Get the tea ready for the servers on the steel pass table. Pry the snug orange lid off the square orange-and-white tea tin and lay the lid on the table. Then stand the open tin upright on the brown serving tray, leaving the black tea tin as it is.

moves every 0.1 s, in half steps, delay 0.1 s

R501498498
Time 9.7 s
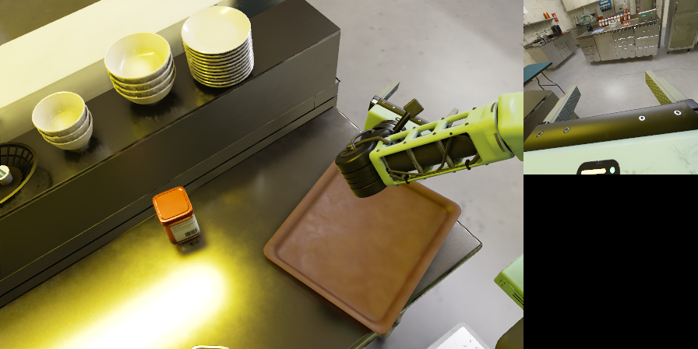C557 R570676405561517577579501438110e601616340

R494502498498496499500
R484506499496490499500
R472512498491482499500
R462518499487476498500
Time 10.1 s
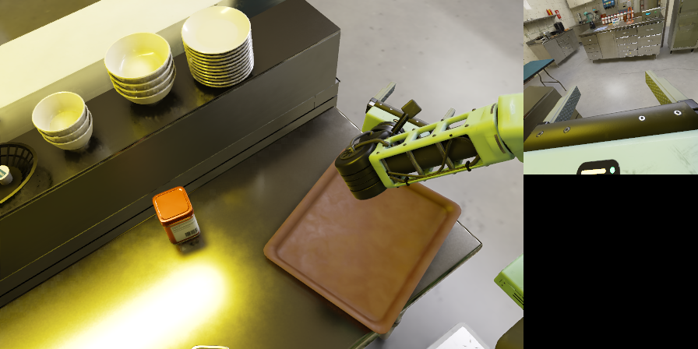C557 R568677405557519580581499442110e601616340

R452522499482470498500
R448524499479468498500
R445526499479466498500
R443526498479464498500
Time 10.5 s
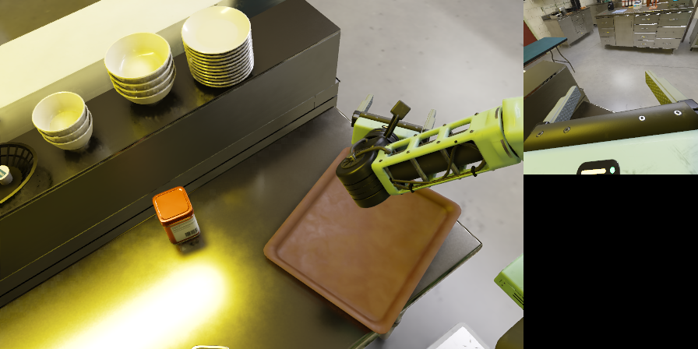C557 R559682405541528587591492460110e602615339

R443526498479464498500
R445526496479464498500
R443526495481464497500
R443526495479464498500
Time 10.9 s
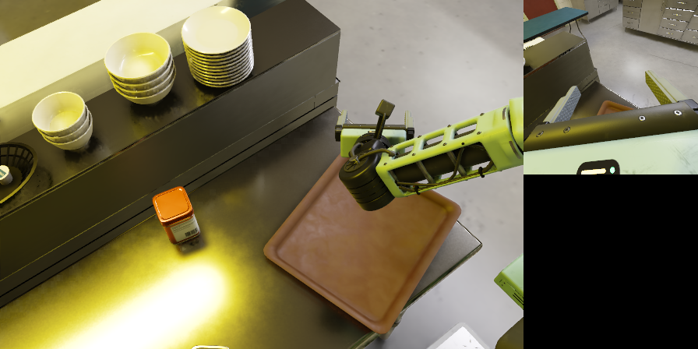C557 R547687405520540589598486485110e604614339

R444526494479466498500
R444526494479466498500
R444526494481466499500
R444526494481464499500
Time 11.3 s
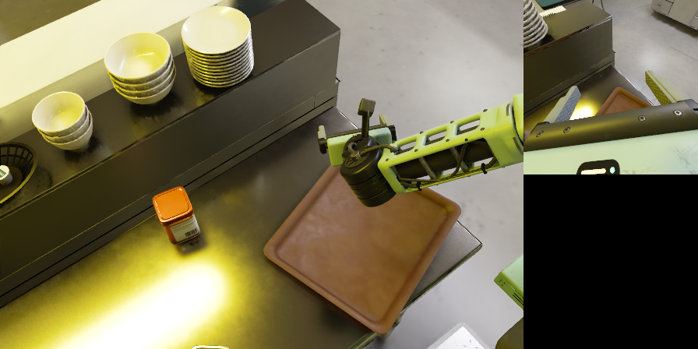C557 R536693404500552585598484510110e605614340

R447526493479464498500
R445524492479464498500
R445524492479464498500
R446526490481466497500
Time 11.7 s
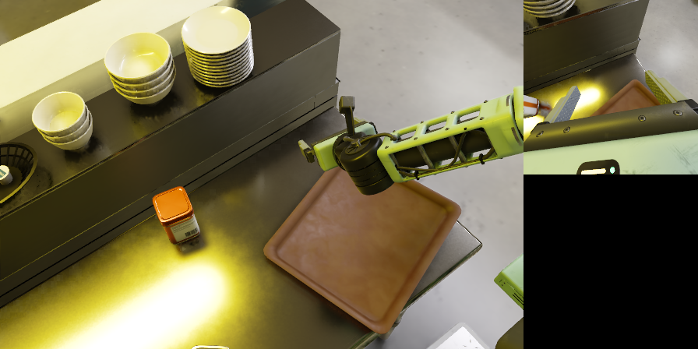C557 R524698403481564575592486536110e605614342

R446526490481466497500
R446526490479464498500
R447526489479464498500
R447524489479466498500
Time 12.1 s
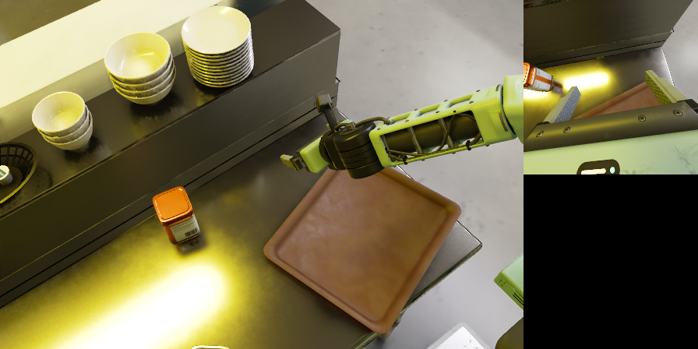C557 R514704401466574559580490559110e603615346

R446526487479466498500
R449524490479464498500
R449522490485464504500
R448518491495466514500
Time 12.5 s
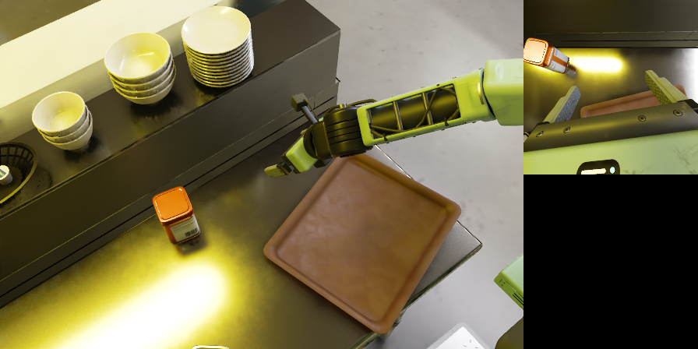C557 R503709399456581538564499577110e600619355

R449516490501468520500
R451516491503468524500
R451516491503466524500
R451516491503466524500
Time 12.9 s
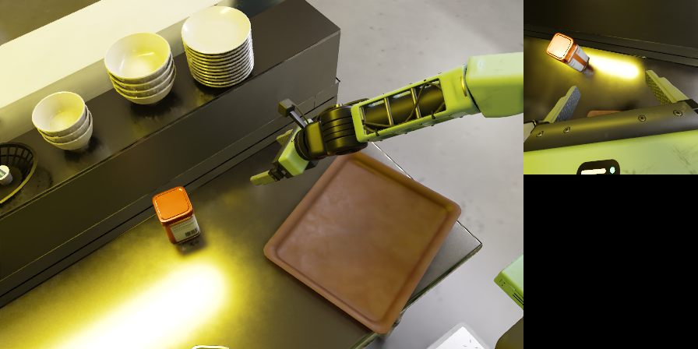C557 R492713398437574526544506590110e598622362

R451516491503468524500
R449516490503468524500
R449514490503468524500
R452514492503468524500
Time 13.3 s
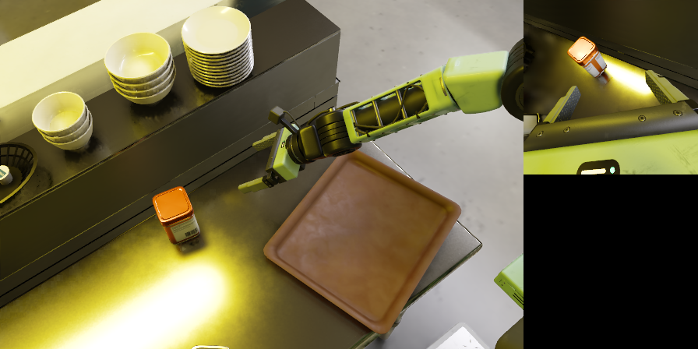C557 R482717396422562511521509597110e594627370

R453514490502468526500
R452514489504468527500
R453514488504468527500
R455514489503468524500
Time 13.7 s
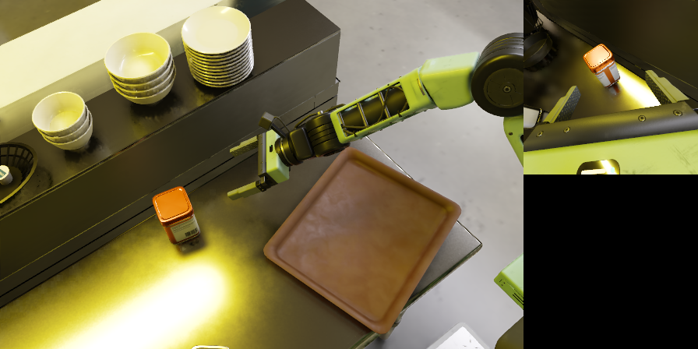C557 R472720394412548494498509600110e589637381

R455514489503466524500
R456514490503468524500
R459512489503470524500
R465510491504474519500
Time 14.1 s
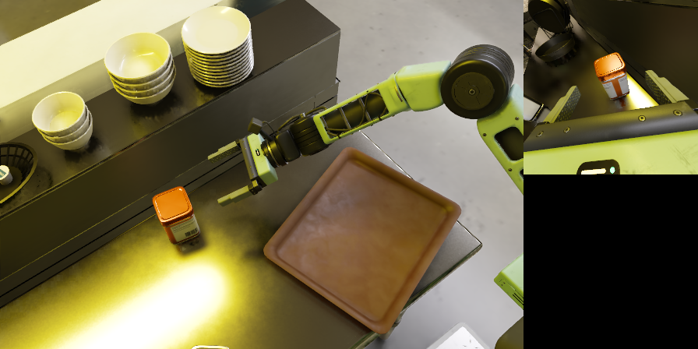C557 R463723392409533474474505597110e583650390

R474508492502480516500
R483504493500486510500
R489502495500492507500
R495500497501496503500
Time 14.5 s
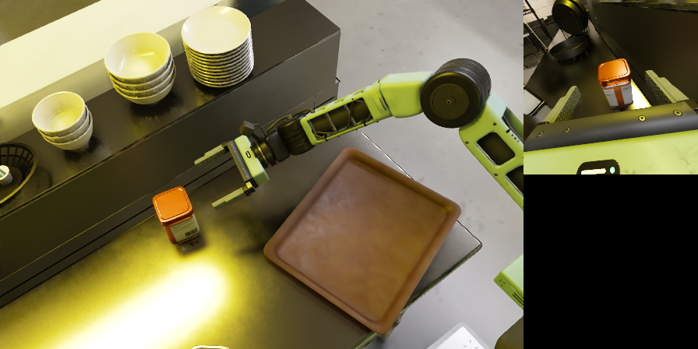C557 R458725391411525463461500592110e578661394

hold
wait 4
R501496498
hold
hold
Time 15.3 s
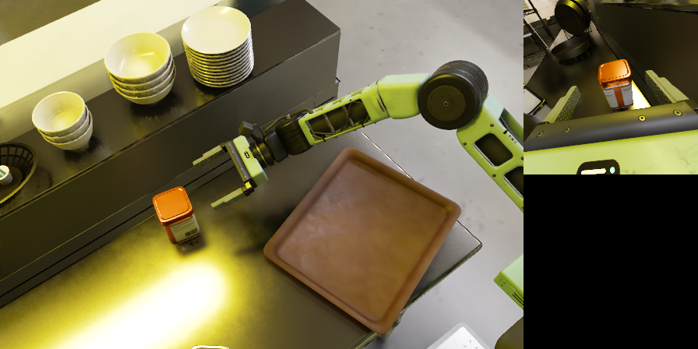C557 R458725391411524462461500592110e577662394

R502498497
hold
R501498498
R491508496499500504500
